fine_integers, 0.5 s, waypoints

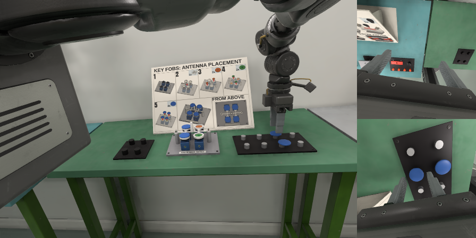R 595 -495 51, 0 0 -100, -99 -16 0, 47. L 564 386 346, 0 0 -100, 0 -100 0, 110. Base. Camera -61 -374 348, 88 30 -36, 28 -95 -12
59496,-49532,5097,-23860,20393,15,4680,56376,38643,34558,31412,2,-10,11000,0,0,0

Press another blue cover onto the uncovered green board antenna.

59519,-49575,3493,-23865,20382,14,2380,56413,38628,34547,31414,2,11,11000,12,-2,0
